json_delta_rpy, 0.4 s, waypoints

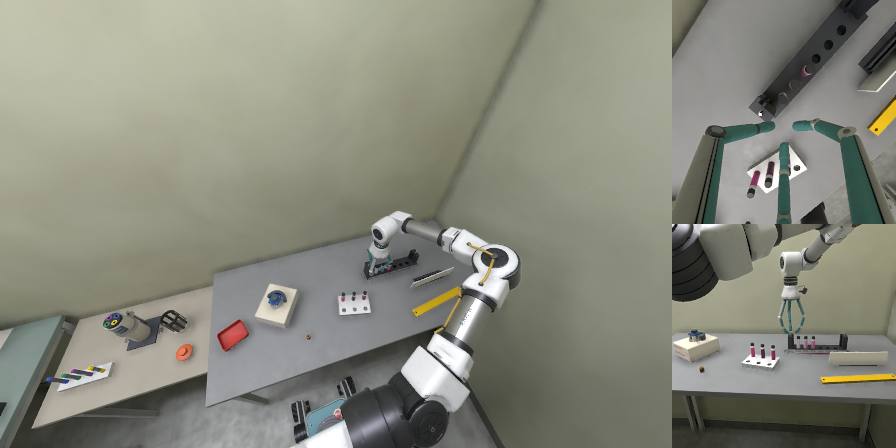R 506 -400 129, 1 -1 -100, -99 -14 0, 31, tips 0 -22 200, 19 11 199, -19 11 200. Base. Camera 66 -40 1061, 62 -23 -75, -36 -93 0

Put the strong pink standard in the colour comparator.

{"arm": {"position": {"x": -43.0, "y": 174.6, "z": -11.2}, "rotation": {"roll": 0.4, "pitch": 0.2, "yaw": 0.0}, "thumb": {"thumb_x": 0.0, "thumb_y": 0.4, "thumb_z": 0.0}, "index": {"index_x": -0.4, "index_y": -0.3, "index_z": 0.1}, "middle": {"middle_x": 0.2, "middle_y": -0.1, "middle_z": -0.1}}, "base": {"forward": 0.0, "left": 0.1, "turn_left": 0.0}}
